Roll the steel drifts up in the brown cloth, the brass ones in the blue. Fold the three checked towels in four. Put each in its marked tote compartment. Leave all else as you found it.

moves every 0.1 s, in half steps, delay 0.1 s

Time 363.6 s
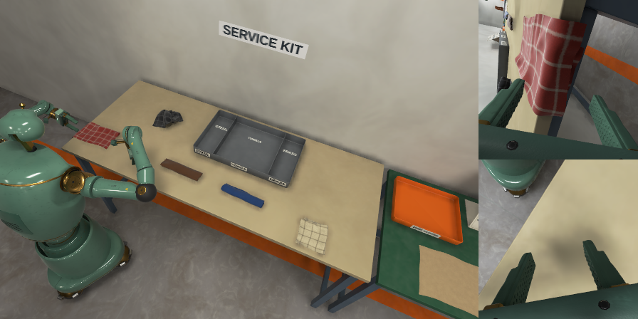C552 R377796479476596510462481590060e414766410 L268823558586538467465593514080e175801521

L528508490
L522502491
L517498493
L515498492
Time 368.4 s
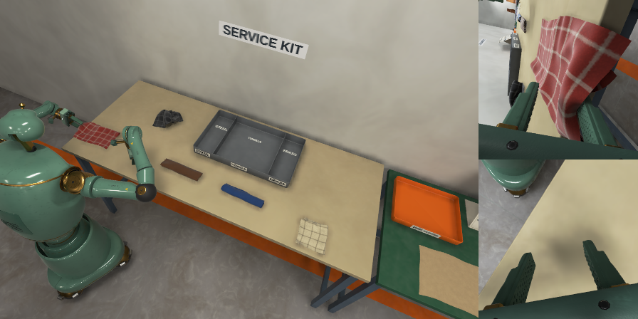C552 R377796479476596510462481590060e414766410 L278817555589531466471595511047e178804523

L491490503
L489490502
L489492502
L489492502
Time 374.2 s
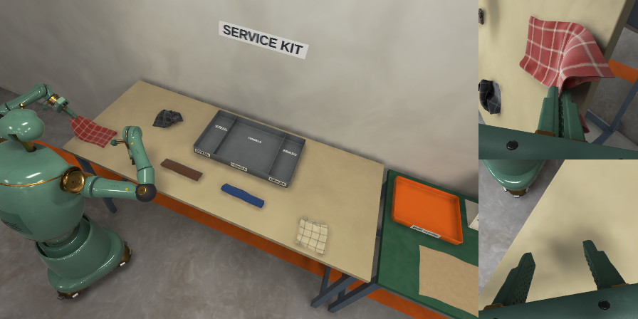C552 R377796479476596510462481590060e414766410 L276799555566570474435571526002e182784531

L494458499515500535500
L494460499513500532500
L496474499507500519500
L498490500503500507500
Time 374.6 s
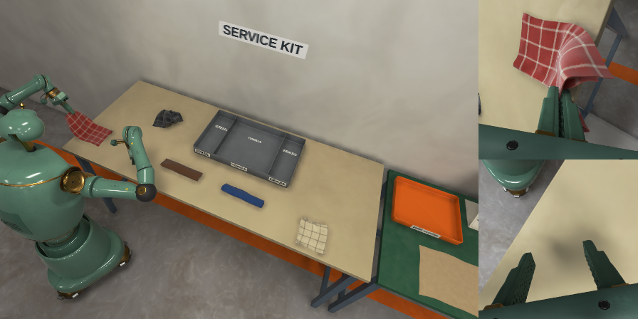C552 R377796479476596510462481590060e414766410 L274791555546587482419550531002e189772536

hold
hold
hold
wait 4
L511500494504500513500
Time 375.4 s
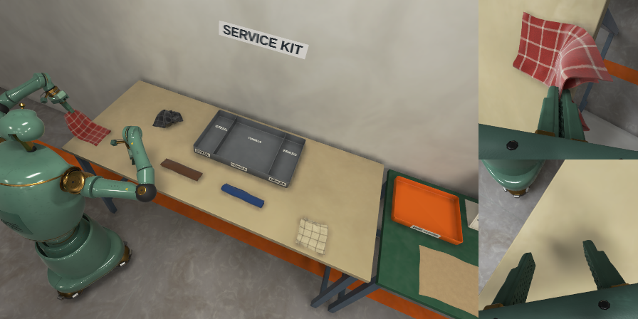C552 R377796479475596510462481590060e414766410 L274789555544588483418547532002e190770537

L524500490510500526500
R500500498 L528498488511500530500
L527498486512500528500
L527498486512500528500
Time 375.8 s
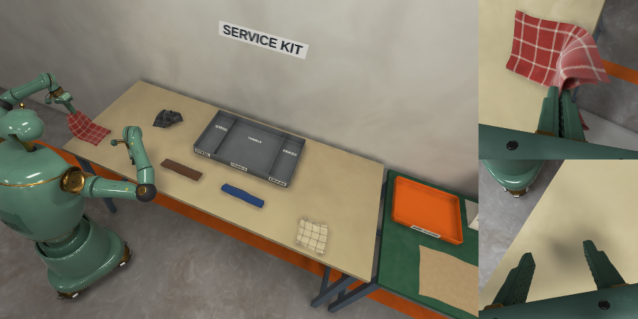C552 R377796479475596510462481590060e414766410 L278790553530595488412533534002e197765539

L526498488512500528500
L526502488510500526500
L527504486510500524500
L526506488511500522500
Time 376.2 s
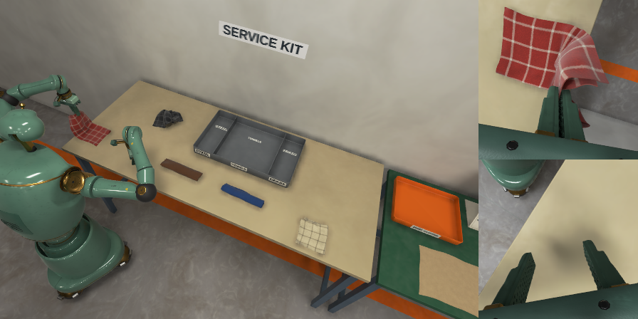C552 R377796479476596510462481590060e414766410 L284790550510599496407511536002e210756541

L526504488509500522500
L527504486508500524500
L526506488509500522500
L526508488509500520500
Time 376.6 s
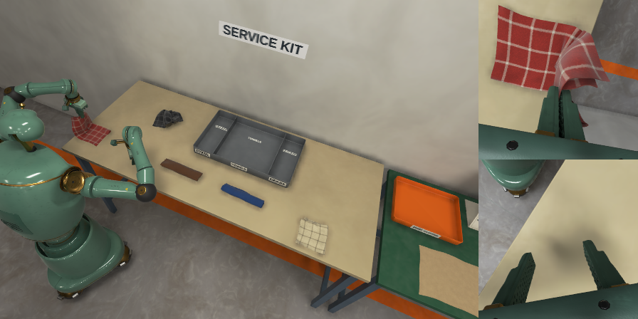C552 R377796479476597509462481590060e414766410 L290792548492600503407492536002e223749540

L524512488507500517500
L524514488507500517500
L524512488507500517500
L524512488505500517500
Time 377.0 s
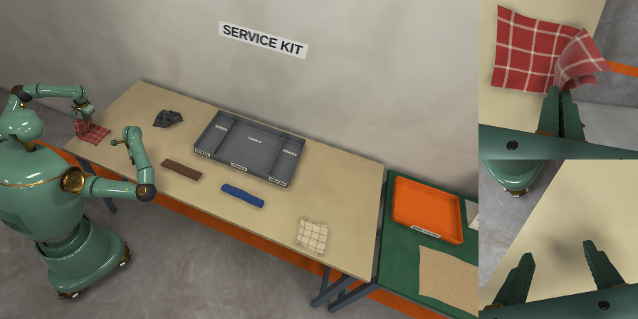C552 R377796479476597509462481590060e414766410 L296794545478597508409476535002e235744538

L524514488506500515500
L522516489508500515500e547504487
L520518489508500515500
L518520489506500513500
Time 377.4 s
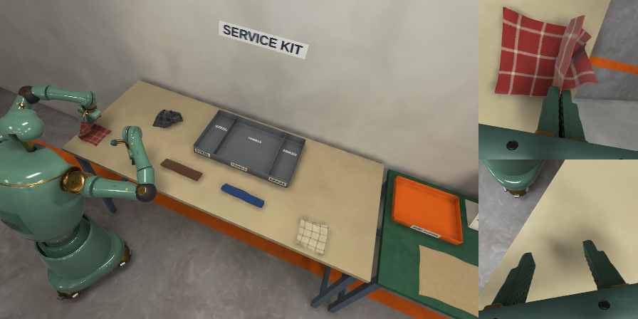C552 R377796479476596510462481590060e414766410 L301798543466593513413464533002e247743535

L520520489506502513500
L520520491506502513500
L518520491506500515500
L518524491504500513500
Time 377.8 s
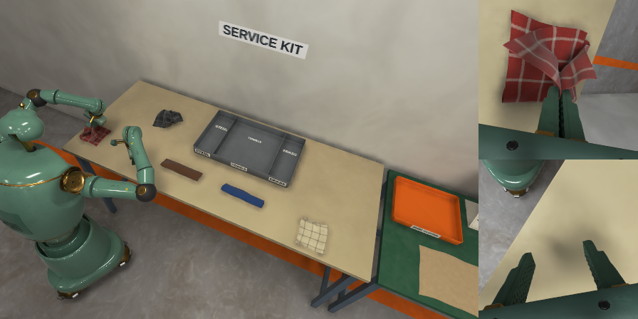C552 R377796479476596510462481590060e414766410 L305802541456588517418453532002e257745531

L518530491504500513500
L515532492506500513500
L515530492506500511500
L511526494505500509500
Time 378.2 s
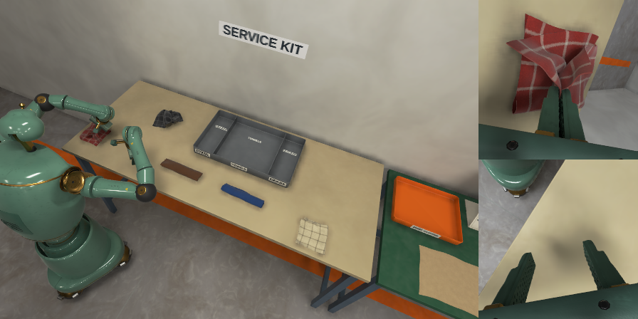C552 R377796479476596510462481590060e414766410 L309809539447583520423444530002e267748527

L505520495
L503518496502500502500
L505518497501500504500
L505518497501500504500
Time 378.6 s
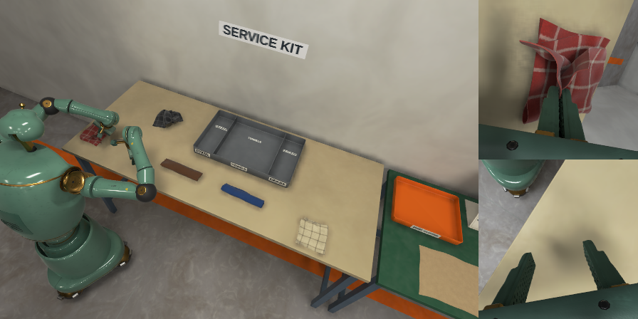C552 R377796479476596510462481590060e414766410 L311814538443580522426439528002e272751525

L504516499501502504500
L502510498502502502500
hold
hold
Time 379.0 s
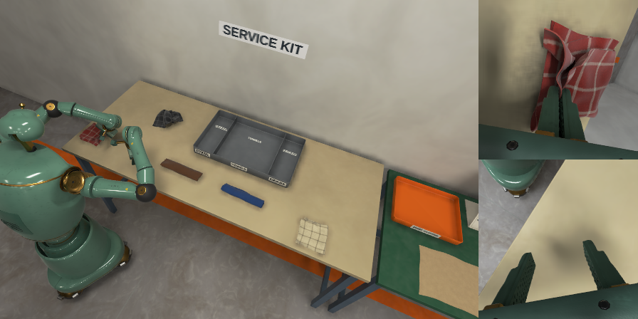C552 R377796479475596510462481590060e414766410 L312817538441578523428437528002e275754523

L498500500
hold
hold
hold
L494496501499500496511
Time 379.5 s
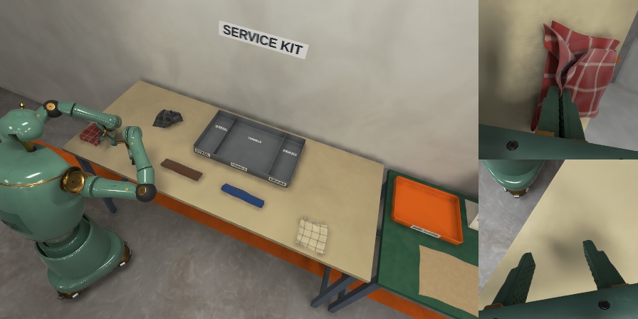C552 R377796479475596510462481590060e414766410 L312818538441578523428437528002e274754523

L489492502497498491524e472500522
L489490504496500489500e470498524
L491492503496500487503
L498496500493500481500
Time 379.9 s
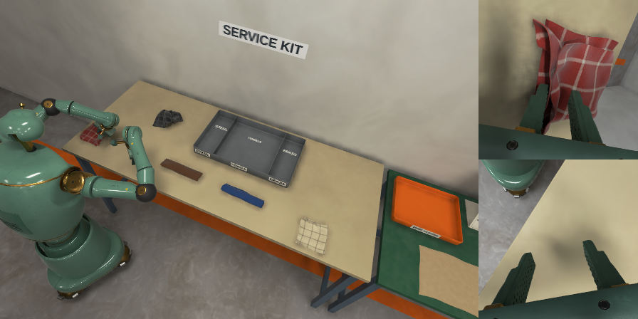C552 R377796479475596510462481590060e414766410 L310817539446581521424442529026e270754527

L507500495490500474504
L511502494488500472500
L513498494488500472506
L509484495490500474500
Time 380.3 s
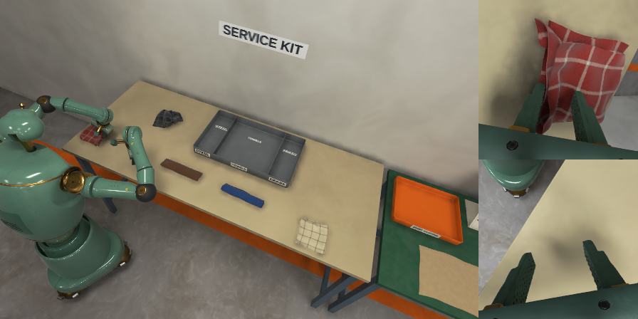C552 R377796479475596510462481590060e414766410 L311816538461591515415458533033e261755533

L503470496492500476504
L502462498491500478500e457502517
L500460498491500478516
L486458496493500481500
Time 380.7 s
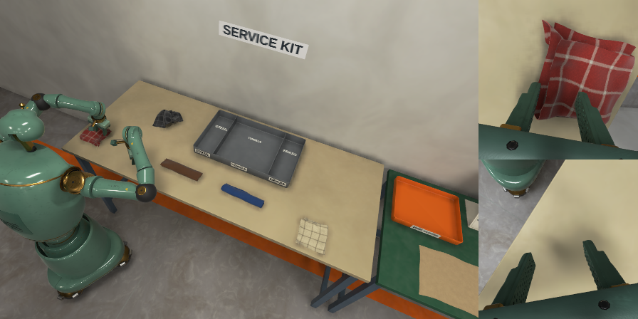C552 R377796479475596510462481590060e414766410 L313811537478597509409477535043e252756537

L471452491494500485515
L463450488494500487500
L463448488494500487515
L465448490494500487500
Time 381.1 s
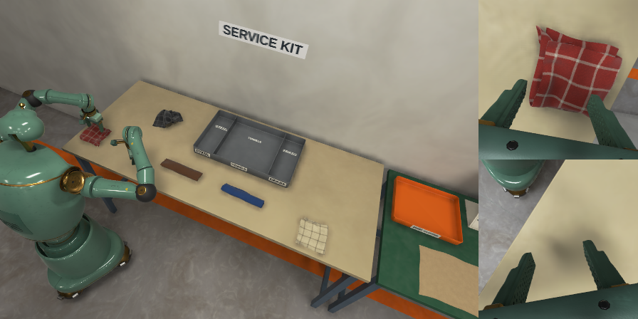C552 R377796479475596510462481590060e414766410 L308801536491600504407490536074e241752540

L467452491494500487500
L479470493495500493500
hold
hold
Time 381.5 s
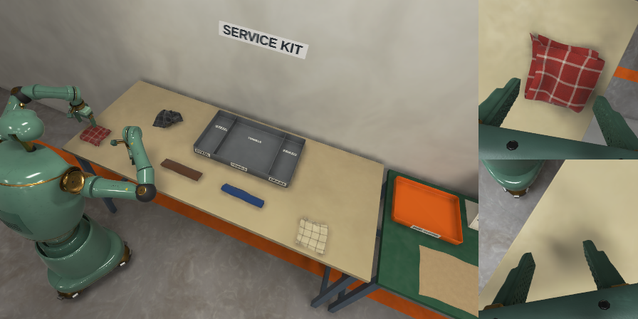C552 R376796479475596510462481590060e414766410 L301792534500600500407500536089e230748540

hold
R489500520503494494500 L489494506504512490497
R479502541506488489503 L478490513509524481494
R474502551508486487500 L473490516510528477500e445546514
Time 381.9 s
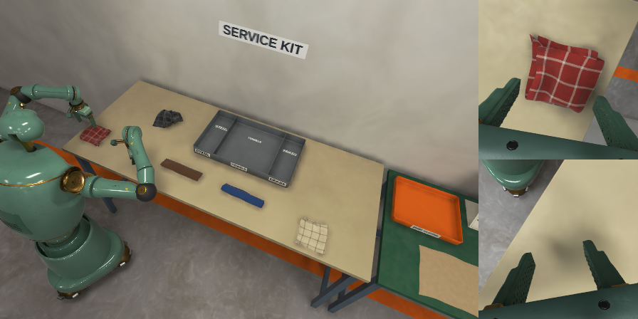C552 R376796480477597510460481590060e414765412 L301791535502600501408502539087e228749541

R476502551508486487500e498470552 L475490514509528479497e448546510
R478504549508486487500e496468554 L478490513509528479500
R476502549510486487503 L478488513509528479497
R474502551510486487500 L475490514509528479500
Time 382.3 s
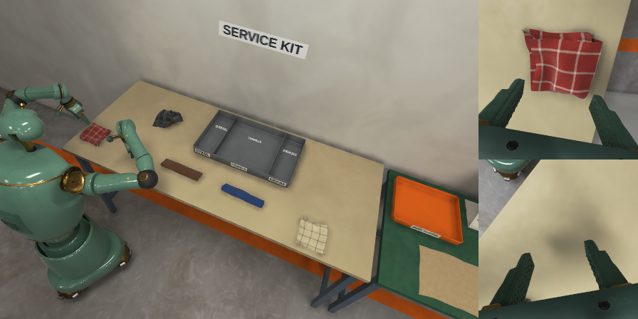C552 R371797492485598513448481584063e414759424 L296789538520598506420513559080e217759543

R476502551510486487500 L476488512510528477497
R478502551510486487500 L476488510510528477500
R476502549510486487503 L476488510509528479497
R476502549508486487500 L476488512509528479500
